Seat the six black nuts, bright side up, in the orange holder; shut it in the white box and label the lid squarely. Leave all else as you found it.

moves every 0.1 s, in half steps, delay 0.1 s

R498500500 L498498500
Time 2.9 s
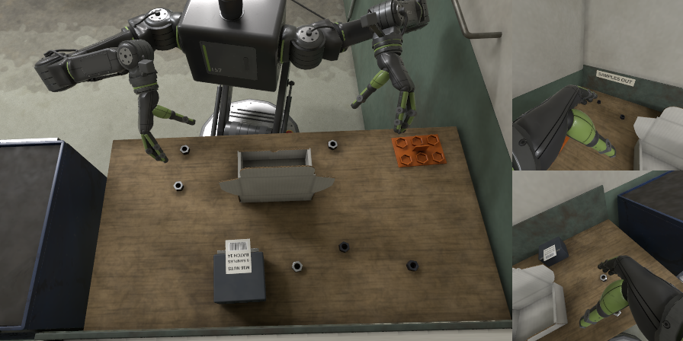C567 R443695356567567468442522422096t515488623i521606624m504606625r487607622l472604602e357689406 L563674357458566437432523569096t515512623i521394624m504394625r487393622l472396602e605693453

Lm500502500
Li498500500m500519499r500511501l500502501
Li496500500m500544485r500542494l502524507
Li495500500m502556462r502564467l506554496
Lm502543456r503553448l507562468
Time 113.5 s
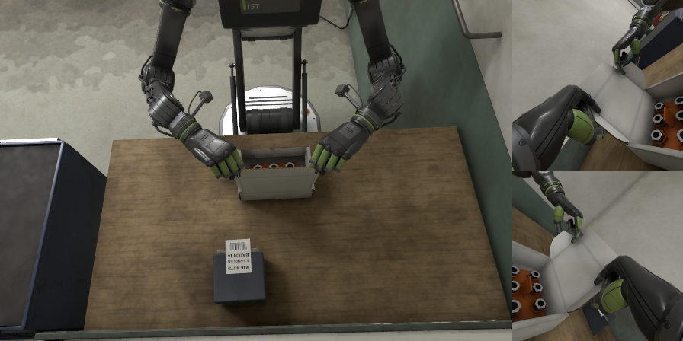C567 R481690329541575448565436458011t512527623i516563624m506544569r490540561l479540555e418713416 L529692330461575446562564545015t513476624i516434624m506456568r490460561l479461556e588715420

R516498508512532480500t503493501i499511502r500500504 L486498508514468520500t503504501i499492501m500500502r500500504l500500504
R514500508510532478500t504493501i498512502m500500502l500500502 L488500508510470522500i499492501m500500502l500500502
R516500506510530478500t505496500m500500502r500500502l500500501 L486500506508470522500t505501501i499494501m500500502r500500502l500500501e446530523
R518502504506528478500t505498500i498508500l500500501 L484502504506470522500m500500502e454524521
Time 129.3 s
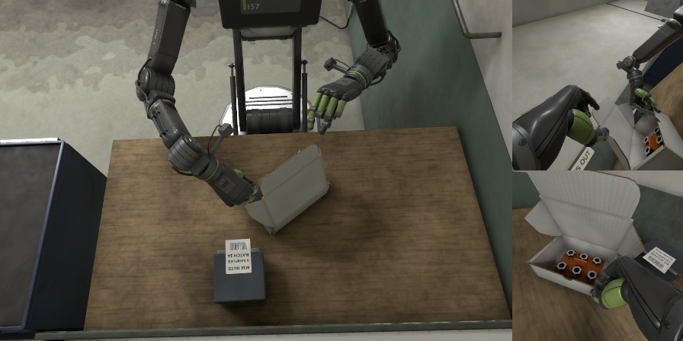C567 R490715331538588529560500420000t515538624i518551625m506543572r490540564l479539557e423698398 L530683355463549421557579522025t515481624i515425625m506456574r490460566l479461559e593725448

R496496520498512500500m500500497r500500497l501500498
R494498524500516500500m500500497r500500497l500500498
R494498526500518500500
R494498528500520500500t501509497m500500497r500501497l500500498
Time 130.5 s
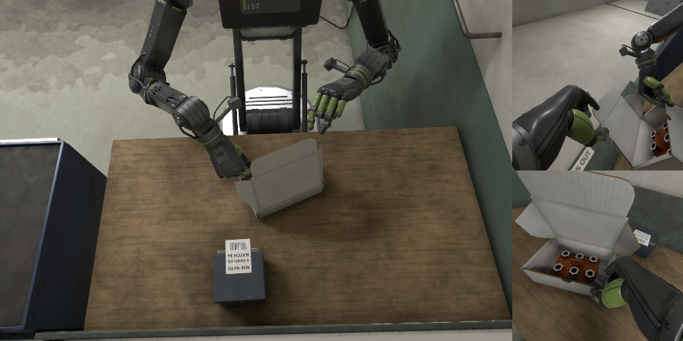C567 R488715345546588513528499404000t515539624i518552625m506545563r490542557l478541552e412707413 L530683355463549421557579522025t515481624i515425625m506456574r490460566l479461559e593725448

R502498528500518502500
R504498528500518500500
R506496528500518500500
R506496526500518500500
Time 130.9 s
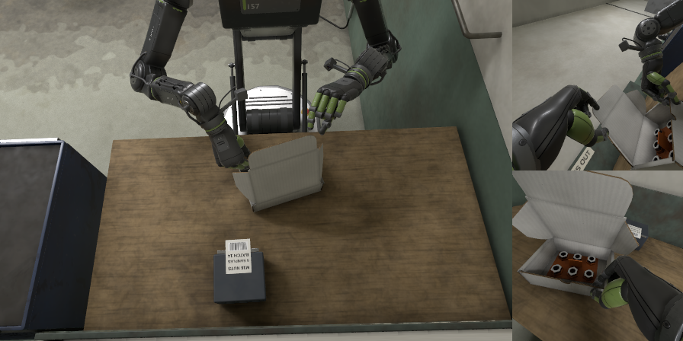C567 R489715350547588506514500401000t515539623i518552625m506545563r490542556l478542551e412710416 L530683355463549421557579522025t515481624i515425625m506456574r490460566l479461559e593725448

R504496522500514500500
R502498516500510500500
hold
hold
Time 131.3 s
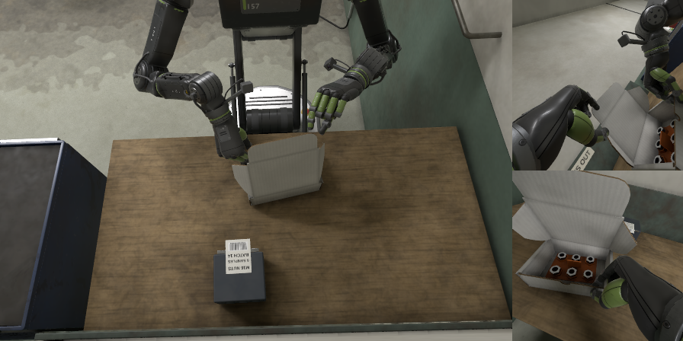C567 R490715355547588501503500400000t515539623i518552625m506545563r490542556l478542551e413713418 L530683355463549421557579522025t515481624i515425625m506456574r490460566l479461559e593725448

Rt503509497r500501499
hold
R500496502
R500496502500504500500
R500496504500508500500
R502496506498514500500
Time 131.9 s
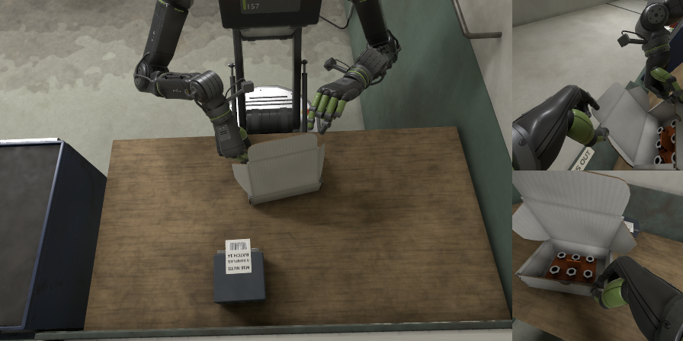C567 R490715355547588501501500400000t515539624i518552625m506545563r490543556l478542551e413713418 L530683355463549421557579522025t515481624i515425625m506456574r490460566l479461559e593725448

R502496506498518500500
R502498506500520500500
R502498506500520502500
R502498506500516502500
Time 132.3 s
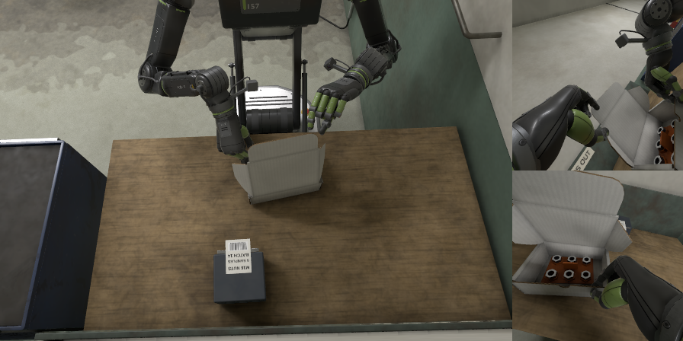C567 R490715355547588495489500401000t515539624i518552625m506545563r490543556l478542551e416715419 L530683355463549421557579522025t515481624i515425625m506456574r490460566l479461559e593725448

R500496504500512500500
R500496504e500498498
hold
hold
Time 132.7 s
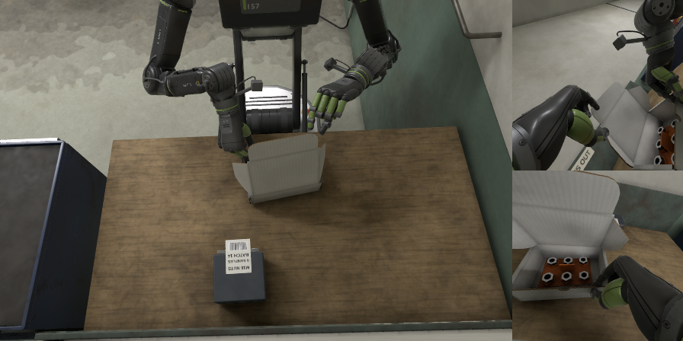C567 R490715356546588491480500402000t515539623i518552625m506545563r490543556l478542551e418716419 L530683355463549421557579522025t515481624i515425625m506456574r490460566l479461559e593724448

Rt505509497
Rt503507498i500492497 L502496502500500498500t500502500i500498500
Rt501502499i500497499 L514486504498500488500
Rt499499500i500501500 L526478506496500478500
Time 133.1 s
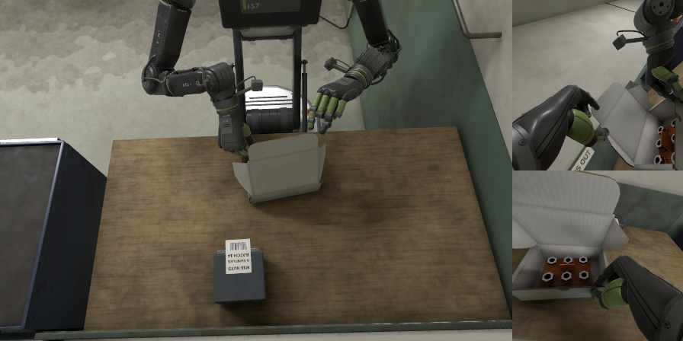C567 R490715356546588491480500402000t515538624i517552625m506545563r490543556l478542551e418715418 L531683355463550421558578522026t515482624i515424625m506456574r490460566l479461559e593724448

Rt500497500i501503500 L520484502496500482500
R500496502t500495500i500505500 L506496496496502490500
R498488502t501491500i499511500m500499505r500498504l500498504 L498502494496502494500
R498476504t501494500i498509500m500499504r500499503l500499503 L496504492498500494500
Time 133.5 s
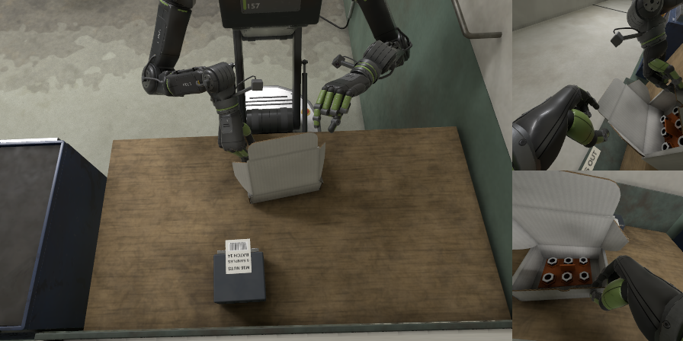C567 R490715356546588491480500402001t514534624i517556625m506545563r490543556l478542551e418715418 L534681355469551420567572520028t515483624i515423625m506456574r490460566l479461559e599720445

R498458504498496500500i498507500m500499508r500498507l501498506 L496502492498500494500
R494444502494490502500t500495501i498507501m500500505r500499504l501500503 L496502494496500496500
R488434494488480506500t500487501i499514501l500500503 L496502494496500496500
R482428486482468508500m500500502r500500502l500500502 L496504494498500496500
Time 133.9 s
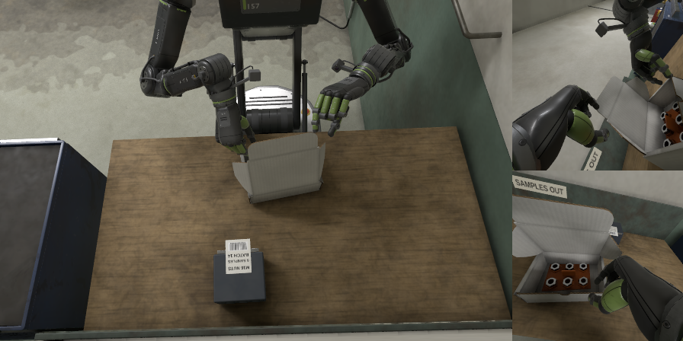C567 R490705356545589490485497401012t515527624i515566626m506543570r490541562l479540556e418712415 L534682352470551419569570518028t515483624i515423625m506456574r490460566l479461559e600719443

R478428482478458508500m500500502r500500502 L496502492498500496500
R476430482474454510500m500500503r500500502 L496502492498500496500
R480440482470454510500r500500502l501500501 L496502494496502494500
R484450486468456509500r500500502 L498502494
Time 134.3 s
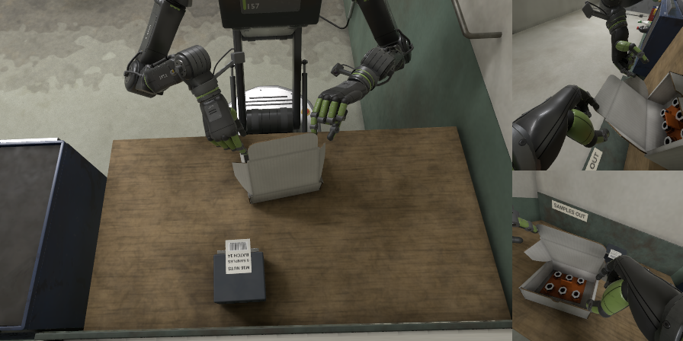C567 R485690352542590487517478404028t515517625i515577626m506544573r490541564l478540558e411704410 L533683350472550418572568517028t515483624i515423625m506456574r490460566l479461559e600719442

R488468490466458509500l500500501 L500502494498500498500
R492480492462458507500 L500500496498500498500
R494490494462460507500 L498498500
R494494496462462507500
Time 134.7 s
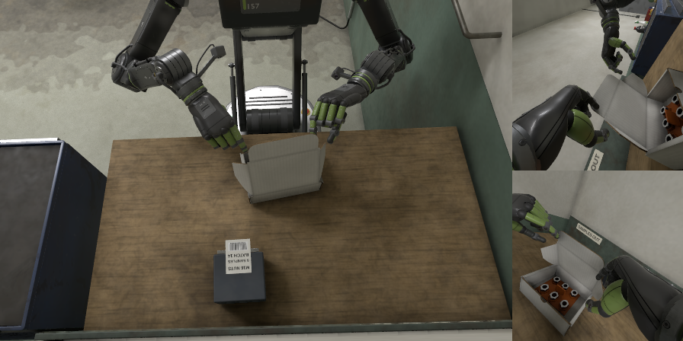C567 R483684349542587476547456423029t515516625i515577626m506544574r490541566l478540559e403700413 L533684349473550418573566515028t515483624i515423625m506456574r490460566l479461559e600718441

R496496498460462505500
R496498498458462505500
R496498498458464507500
R498496500456466507500
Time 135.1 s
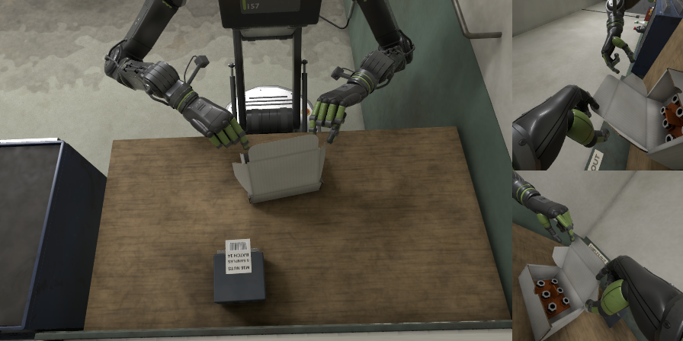C567 R482683347547580462566440455029t515516625i515577626m506544574r490541566l478540559e397699419 L533684349473550418573566515028t515483624i515423625m506456574r490460566l479461559e600718441

R500496502454468507500
R500496504452470509500
R500498504452472509500e512524510
R502496504452474507500
